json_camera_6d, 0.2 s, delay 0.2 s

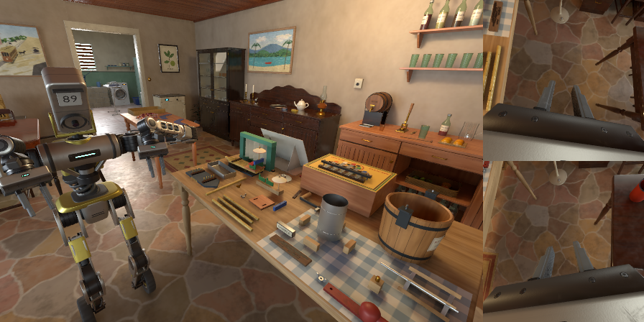R -606 145 674, 44 90 5, -55 31 -77, 37. L -341 51 912, 27 96 -10, -85 18 -50, 33. Base. Camera 729, 2 -92 -39
{"right": {"position": [-0.606, 0.145, 0.674], "rotation": [0.710, -0.310, -0.632, -0.552, 0.312, -0.773], "gripper": 0.037}, "left": {"position": [-0.341, 0.051, 0.912], "rotation": [0.456, -0.218, -0.863, -0.849, 0.185, -0.495], "gripper": 0.033}, "base": [0.000, 0.000, 0.000]}

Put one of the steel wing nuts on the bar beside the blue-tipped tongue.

{"right": {"position": [-0.605, 0.146, 0.675], "rotation": [0.711, -0.309, -0.632, -0.552, 0.312, -0.773], "gripper": 0.037}, "left": {"position": [-0.341, 0.051, 0.911], "rotation": [0.456, -0.216, -0.863, -0.849, 0.184, -0.495], "gripper": 0.033}, "base": [0.067, 0.006, 0.186]}
